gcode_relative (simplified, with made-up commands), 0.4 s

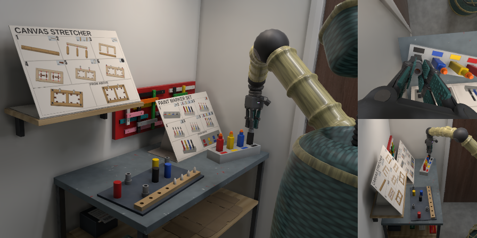R 755 -627 948, -1 0 -100, 19 98 0, 17. Base. Camera -167 715 1368, 71 -65 -25, -66 -75 5

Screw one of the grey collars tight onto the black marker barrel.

G91 G1 X0.4 Y-0.4 Z0.1 A0.2 B-0.2 C-0.1 S30.0
